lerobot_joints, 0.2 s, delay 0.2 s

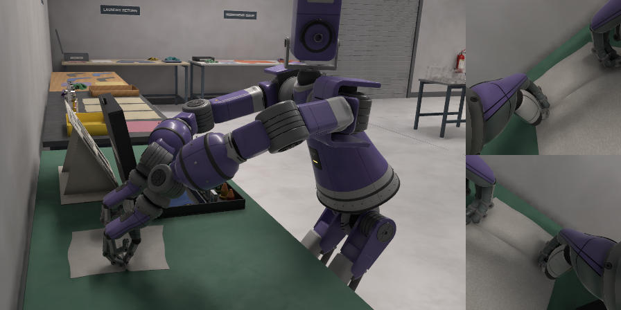R joints 103 5 -96 60 45 -62 74, 655 31 13, 1 0 -100, 100 -7 1, 0, tips 16 46 119, 22 55 123, 6 53 122, -10 40 62. L joints -60 147 53 73 68 -31 58, 665 202 14, 1 0 -100, -100 7 -1, 0, tips 16 -40 121, 23 -54 123, 6 -52 122, -10 -41 60. Torso joints 433. Base. Camera 775 1207 556, -34 -90 -27, -94 34 3
{"right_j1.pos": 102.7, "right_j2.pos": 5.5, "right_j3.pos": -96.0, "right_j4.pos": 60.5, "right_j5.pos": 45.0, "right_j6.pos": -62.3, "right_j7.pos": 74.0, "right_grip.pos": 0, "right_thumb_x.pos": 16.4, "right_thumb_y.pos": 46.1, "right_thumb_z.pos": 119.2, "right_index_x.pos": 22.4, "right_index_y.pos": 54.9, "right_index_z.pos": 123.3, "right_middle_x.pos": 5.5, "right_middle_y.pos": 53.3, "right_middle_z.pos": 121.5, "right_ring_x.pos": -9.8, "right_ring_y.pos": 40.2, "right_ring_z.pos": 62.0, "left_j1.pos": -59.8, "left_j2.pos": 146.9, "left_j3.pos": 53.3, "left_j4.pos": 73.2, "left_j5.pos": 68.2, "left_j6.pos": -30.7, "left_j7.pos": 58.2, "left_grip.pos": 0, "left_thumb_x.pos": 16.2, "left_thumb_y.pos": -40.4, "left_thumb_z.pos": 121.3, "left_index_x.pos": 22.8, "left_index_y.pos": -53.9, "left_index_z.pos": 123.5, "left_middle_x.pos": 5.9, "left_middle_y.pos": -51.6, "left_middle_z.pos": 122.4, "left_ring_x.pos": -10.0, "left_ring_y.pos": -41.1, "left_ring_z.pos": 59.6, "t1.pos": 433.0, "forward.pos": 0.0, "left.pos": 0.0, "turn_left.pos": 0.0}

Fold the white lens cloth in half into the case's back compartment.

{"right_j1.pos": 103.0, "right_j2.pos": 5.6, "right_j3.pos": -95.8, "right_j4.pos": 60.7, "right_j5.pos": 45.3, "right_j6.pos": -62.7, "right_j7.pos": 73.7, "right_grip.pos": 16, "right_thumb_x.pos": 15.4, "right_thumb_y.pos": 32.1, "right_thumb_z.pos": 124.2, "right_index_x.pos": 24.8, "right_index_y.pos": 65.1, "right_index_z.pos": 126.5, "right_middle_x.pos": 6.5, "right_middle_y.pos": 61.3, "right_middle_z.pos": 125.5, "right_ring_x.pos": -9.8, "right_ring_y.pos": 40.2, "right_ring_z.pos": 66.0, "left_j1.pos": -59.9, "left_j2.pos": 147.0, "left_j3.pos": 53.3, "left_j4.pos": 73.0, "left_j5.pos": 68.3, "left_j6.pos": -30.6, "left_j7.pos": 58.1, "left_grip.pos": 0, "left_thumb_x.pos": 16.3, "left_thumb_y.pos": -45.6, "left_thumb_z.pos": 119.7, "left_index_x.pos": 22.8, "left_index_y.pos": -48.9, "left_index_z.pos": 123.5, "left_middle_x.pos": 5.9, "left_middle_y.pos": -48.6, "left_middle_z.pos": 122.4, "left_ring_x.pos": -10.0, "left_ring_y.pos": -42.8, "left_ring_z.pos": 55.6, "t1.pos": 432.9, "forward.pos": -0.1, "left.pos": -0.3, "turn_left.pos": 0.0}
